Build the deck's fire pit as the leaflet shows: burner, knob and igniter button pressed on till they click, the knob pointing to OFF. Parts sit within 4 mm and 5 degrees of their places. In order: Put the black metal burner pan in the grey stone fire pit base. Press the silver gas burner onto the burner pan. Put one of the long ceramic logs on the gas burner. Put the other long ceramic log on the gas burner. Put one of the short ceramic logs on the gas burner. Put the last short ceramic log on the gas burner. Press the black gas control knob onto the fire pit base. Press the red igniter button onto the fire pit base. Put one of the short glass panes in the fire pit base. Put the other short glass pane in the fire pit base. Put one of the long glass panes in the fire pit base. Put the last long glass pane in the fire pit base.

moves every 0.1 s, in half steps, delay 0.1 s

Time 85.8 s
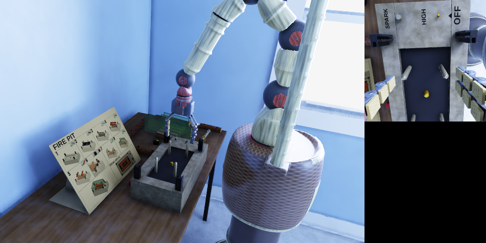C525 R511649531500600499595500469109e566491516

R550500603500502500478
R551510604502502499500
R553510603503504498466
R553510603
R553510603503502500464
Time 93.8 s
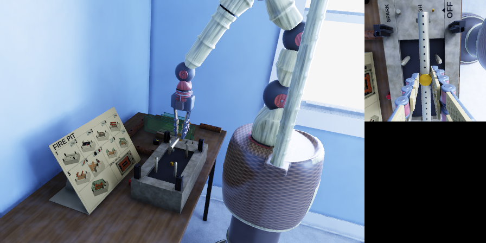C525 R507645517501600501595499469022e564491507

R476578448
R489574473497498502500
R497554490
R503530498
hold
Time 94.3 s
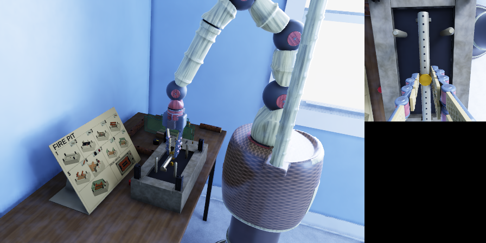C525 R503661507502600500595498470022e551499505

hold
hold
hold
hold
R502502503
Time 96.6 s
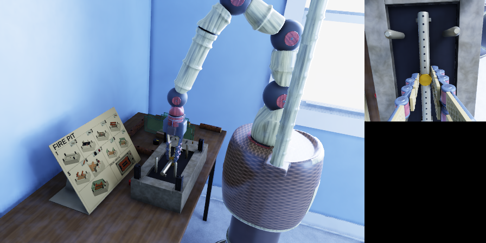C525 R503666508500600500595500469022e548502505

R506506501
R506514501
R504522499
R504526499
R506528501
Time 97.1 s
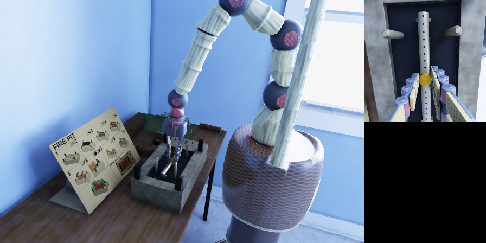C525 R503668508500600500595500469022e546504506

R506536501
R506536501
hold
hold
hold
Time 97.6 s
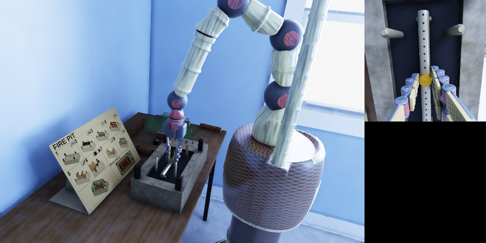C525 R502669508500600500595500469022e544505506

R507512502
R507498502
R507496502
hold
hold
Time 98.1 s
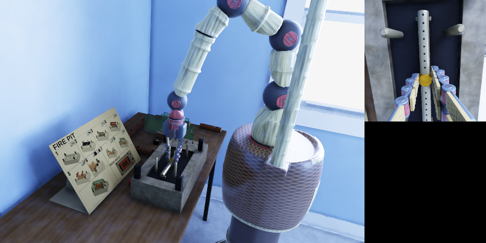C525 R502669508500600500595500469022e545504506

hold
hold
R507496502502500499514
hold
hold
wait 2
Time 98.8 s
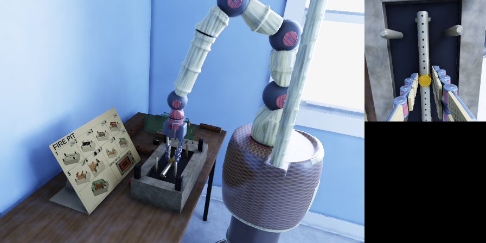C525 R503669508500600501595500469032e546504506

hold
hold
hold
hold
R503478500
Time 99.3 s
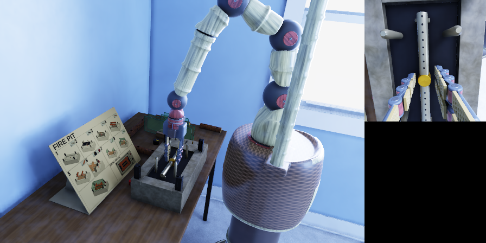C525 R503669508500600501595500469036e546504505

R501454502
R497426512
R493414528
R479422556
R469442579499498498503
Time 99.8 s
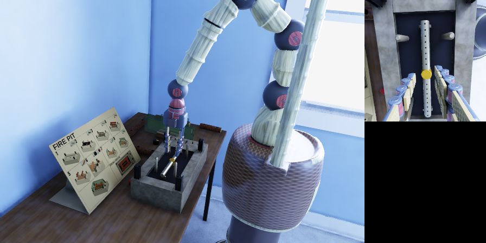C525 R501653511500600501595500469036e558494507

R461470597
R456488604500500500505
R457500605
R460504606503500500507
R460504606
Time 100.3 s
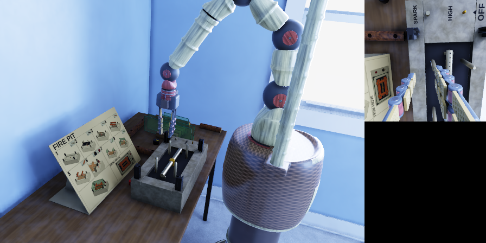C525 R490647536500600499595499470041e553497519

R458504607501498502503
R458506607
R458506607
R458506607
R458506607503500500505
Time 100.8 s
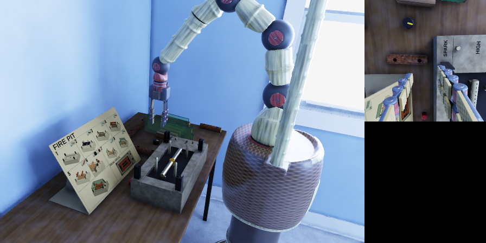C525 R479648563500600499596499471046e544504533

R457506605
R458506604501500502504
R458504604
R460504606501498502500
R458504604
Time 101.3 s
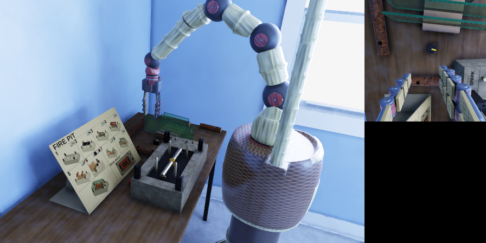C525 R467649589501600499596499471054e536515547

R458506604
R457510603
R459514601504500502503
R459526599
R461538595501498502500
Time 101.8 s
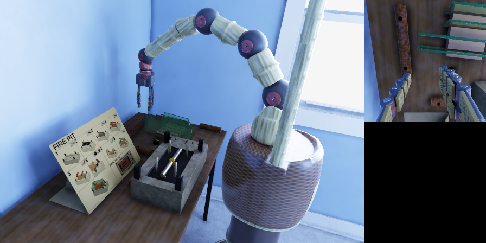C525 R456652616501600499596499472054e528533561

R465558587
R470574576
R478588554
R485592534
R492578516
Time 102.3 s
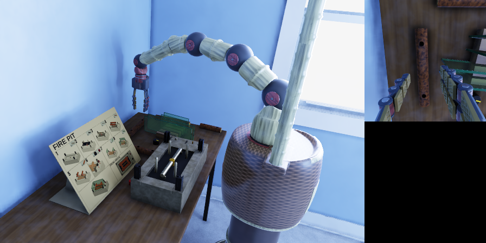C525 R448669636501600498596499473057e522561573

R497556502
R500528497
hold
hold
R500500497
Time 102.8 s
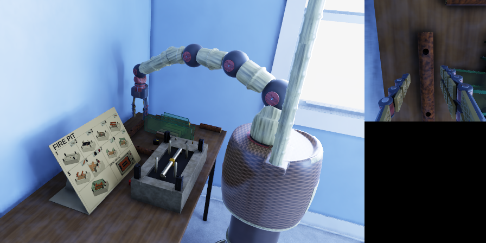C525 R447679637500600499596500473057e521567574

hold
R502504496501500502497
R504518495
R506536495502500499489
R506548495502500499500
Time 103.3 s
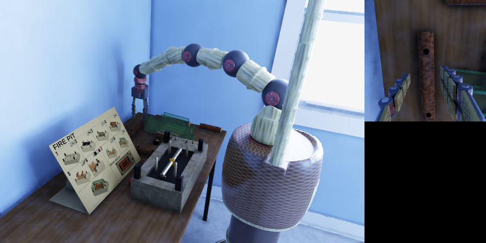C525 R447681637499600500596500473056e521569574

R505550496
R503538498
R503530498
R500514497
hold
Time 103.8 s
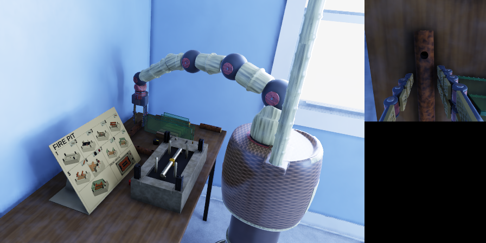C525 R447691637500600500596500473046e520575575

hold
R503498498500500500460
R503500498500500500460
R502500499500500500460
hold
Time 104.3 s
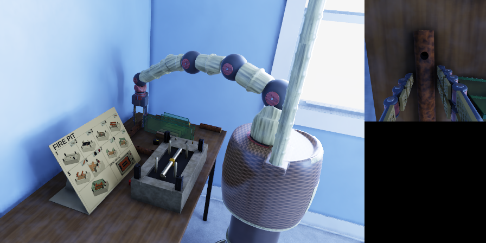C525 R448691637500600500596500473046e520575575

hold
R502498496501500502460
R502498496501500502465
hold
hold
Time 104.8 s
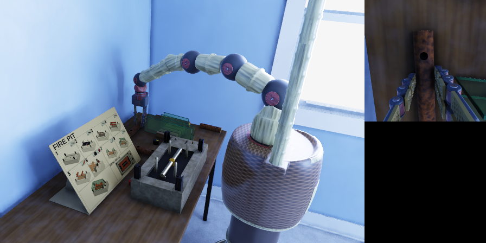C525 R447691637500600500596501473033e520575575

hold
hold
hold
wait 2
R502498493
hold
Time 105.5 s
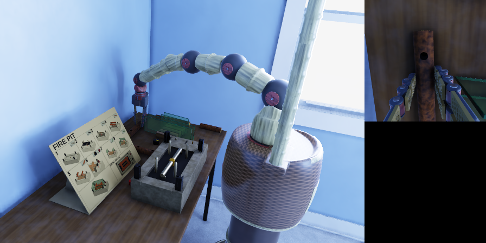C525 R447691637500600500596500473033e520574574

hold
hold
R502472496
R502444496
R504410495
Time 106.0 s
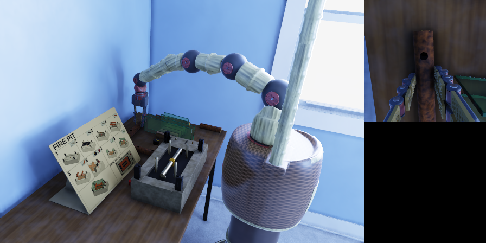C525 R447688636500600501596501473033e520570574

R507396490
R508384484
R509380478
R511384472
R513386465
